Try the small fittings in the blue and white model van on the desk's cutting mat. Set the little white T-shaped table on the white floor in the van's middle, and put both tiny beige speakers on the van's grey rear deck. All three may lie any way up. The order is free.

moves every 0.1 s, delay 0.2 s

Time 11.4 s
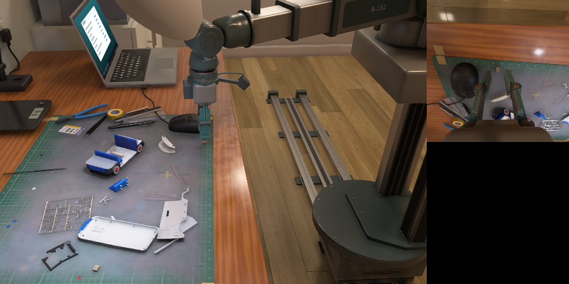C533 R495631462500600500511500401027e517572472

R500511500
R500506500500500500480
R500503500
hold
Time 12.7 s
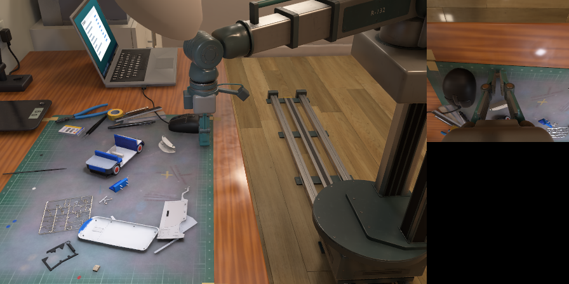C533 R495636461500600500510500400008e517577472

R487461491500483500500
R483464489500480500500
R483473489500483500500
R487485492
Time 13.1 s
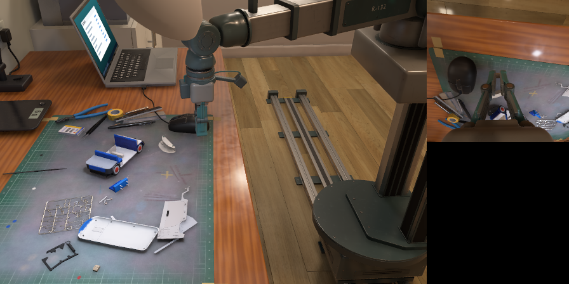C533 R492627460500600500521500402008e515571471

hold
hold
hold
R500499500
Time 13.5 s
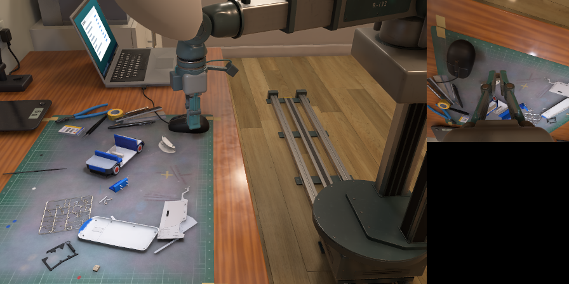C533 R488622457500600500532500405008e511565468

hold
R499499500
R494498496500499500500
R487496491500498500500
R473492482500492500500
R460488474500484500500
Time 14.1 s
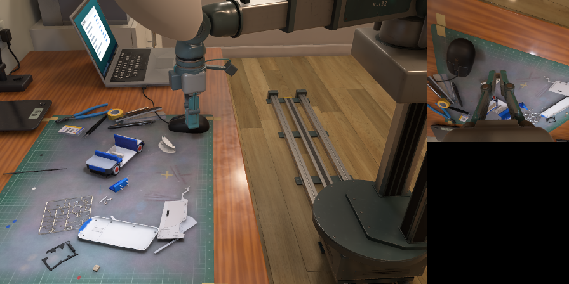C533 R487621457500600500532500405008e510564468

R449486467500474500500
R442486463500466500500
R439490461500461500500
R437494460500460500500
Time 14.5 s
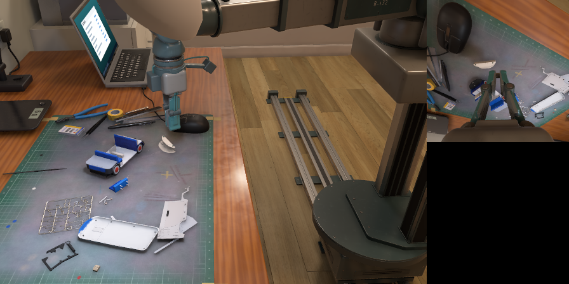C533 R475617449500600500550500413008e499562461

R437498459500461500500
R439501460500465500500
R448510467500474500500
R460519475500484500500
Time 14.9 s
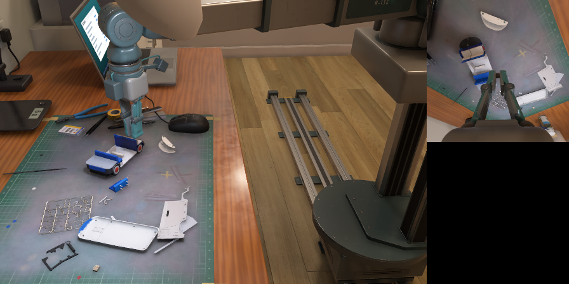C533 R454615436500600500582500443008e479559449

R476528486
R489530493
R497525498
R500518500
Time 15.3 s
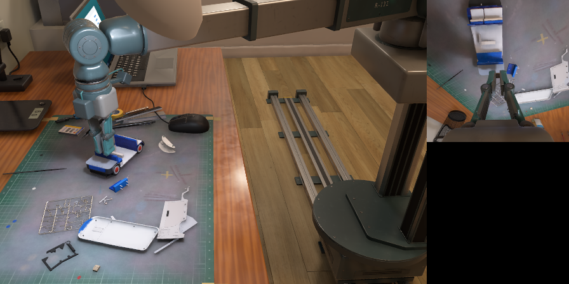C533 R442622428501600500591500459008e464564440

R500510501
R500505501500500500509
hold
R500501500
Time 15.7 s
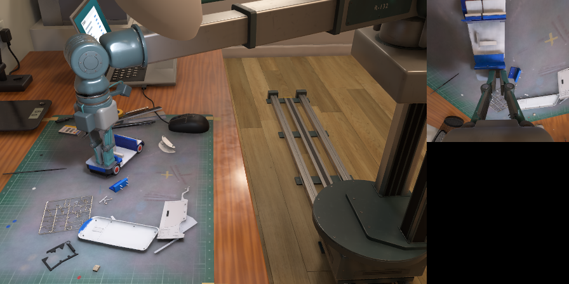C533 R442627428500600500591500459008e464570439

hold
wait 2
R500493500
R500486498
R501479491
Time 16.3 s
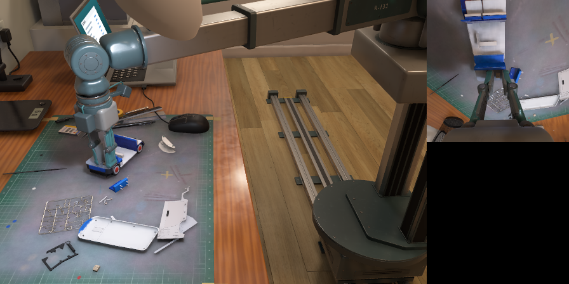C533 R442628428500600500591500459017e464570439

R503477479500499500510
R506484462500498500500
R508494446500497500500
R509502435500496500500
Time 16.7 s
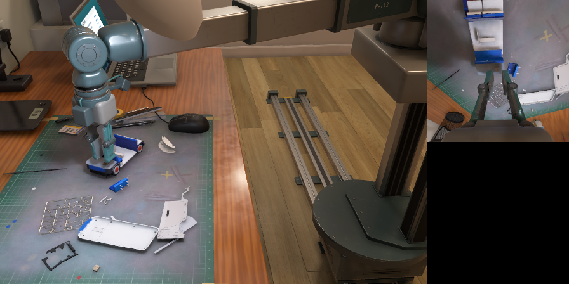C533 R442622426500600500591500459017e464565437

R510505429500496500500
R510506427500495500500
R510507427499495500500
R510507427499495500500
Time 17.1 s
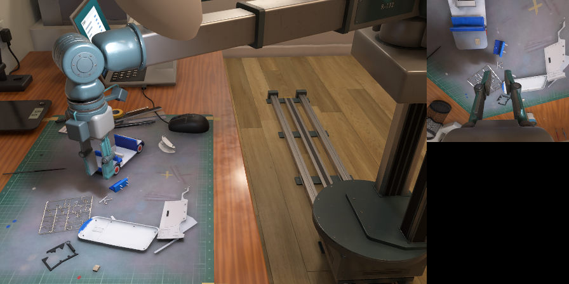C533 R445621407500600501593500463027e466564420

R511507428499496500500
R510507430500496500500
R510507436
R507509451500498500500
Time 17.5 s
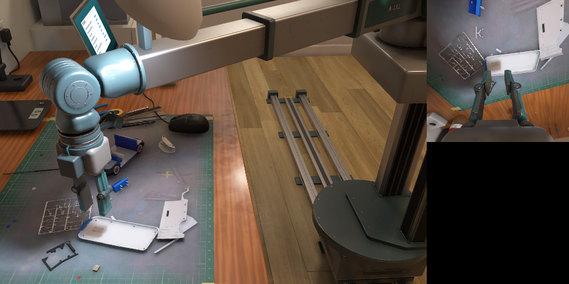C533 R448623383500600500595500468027e467566399

R505510468
R503508483
hold
hold
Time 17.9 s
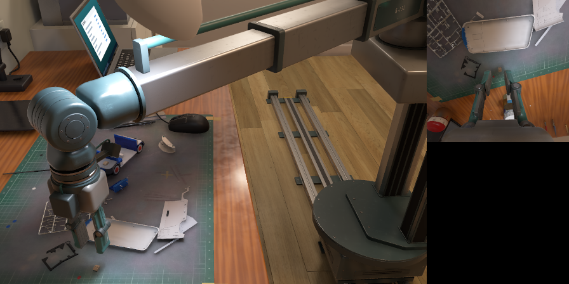C533 R450626366500600501595500470027e469569382

hold
hold
R500504500
R499509500
R499517500
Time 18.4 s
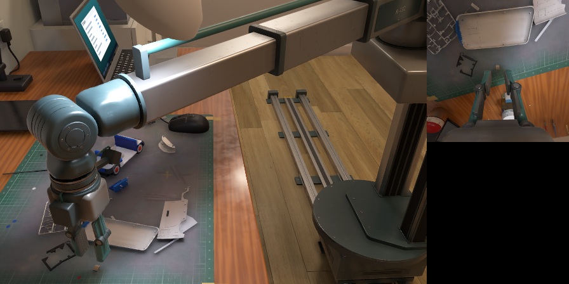C533 R451627364500600500595500470027e469570381

R499522500
R500522500500499500500
R500517500
R500511500
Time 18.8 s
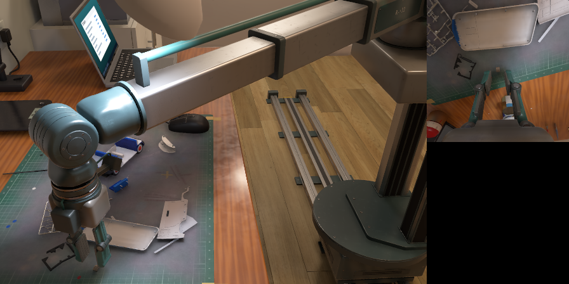C533 R450631364500600500595500470027e469573381

R500506500
hold
R500502500
R500501500500500500480
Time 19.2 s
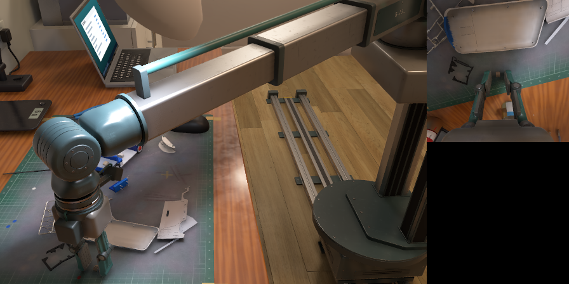C533 R450636364500600500596500471027e469578381

hold
hold
hold
hold
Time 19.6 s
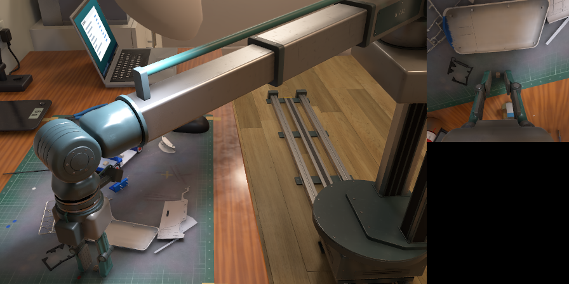C533 R450636364500600500596500471026e469578381

hold
hold
R500500500500500500497
R500496500
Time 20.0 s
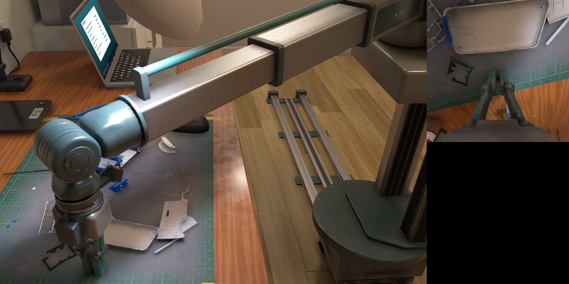C533 R450636364500600500596500471008e469578381

R500488500
R499476504500501500500
R498463512500502500500
R496460519500503500500
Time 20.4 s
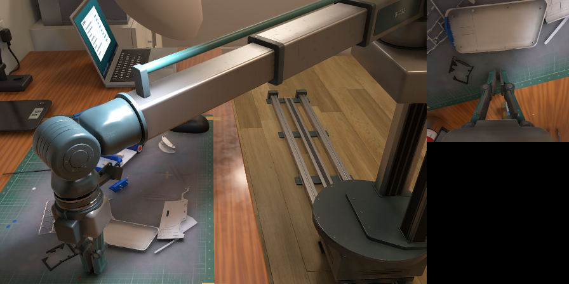C533 R450634364500600500596500471008e469577381

R495467521
R496479518
hold
hold
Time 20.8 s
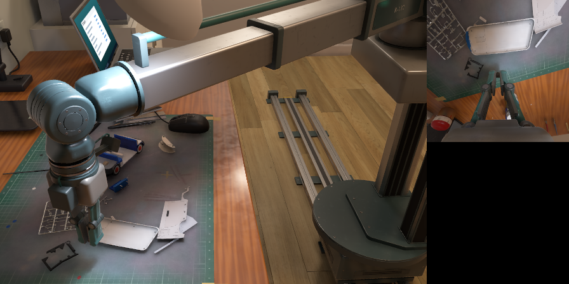C533 R449623370500600500595500468008e468567385

hold
hold
R498500507
R496499516
R492498532500501500500
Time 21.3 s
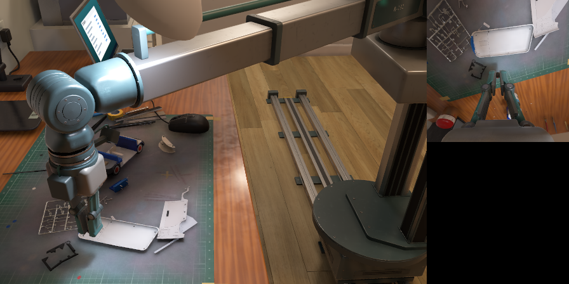C533 R449621371500600500595500468008e468565387

R489497546500502500500
R485497559500503500500
R484497566500504500500
R483498571500504500500
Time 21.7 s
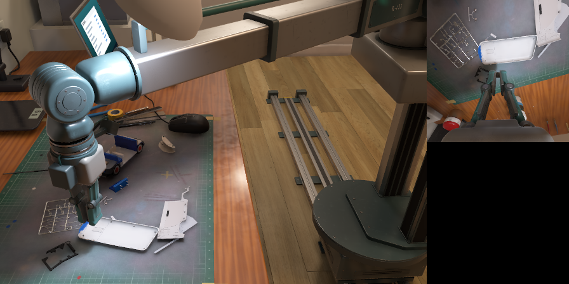C533 R447621380500600500595500468008e466564395

R483499572500504500500
R483499573500504500500
R483500572500505500500
R484502569
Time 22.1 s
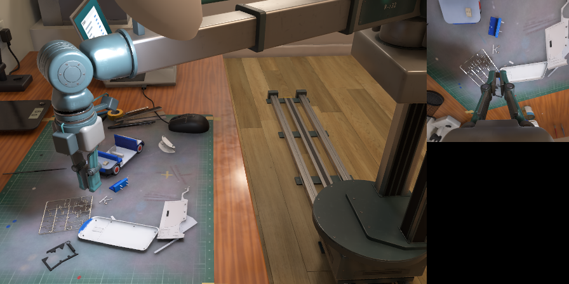C533 R442620401500600500593500464008e462564415

R485506562
R489514546
R494520529501501500500
R498520514
